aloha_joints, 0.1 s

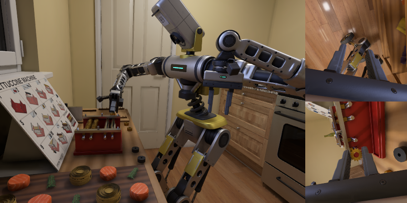R joints 61 69 -90 123 -70 6 38, 412 -102 88, 44 82 -36, -8 -36 -93, 23. L joints 120 100 -91 142 -70 111 -94, 220 340 197, 0 0 -100, 64 -77 0, 40. Torso joints 339. Base. Camera 709 703 341, -53 -82 -22, -84 54 5
[2.089, 1.752, -1.586, 2.485, -1.219, 1.936, -1.645, 0.36, 1.071, 1.213, -1.575, 2.152, -1.216, 0.108, 0.669, 0.21, 0.339, 0.000, 0.000, 0.000]

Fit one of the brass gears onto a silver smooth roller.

[2.087, 1.753, -1.587, 2.487, -1.221, 1.933, -1.645, 0.36, 1.220, 1.191, -1.824, 2.169, -1.102, -0.136, 0.685, 0.00, 0.340, 0.000, 0.000, 0.000]
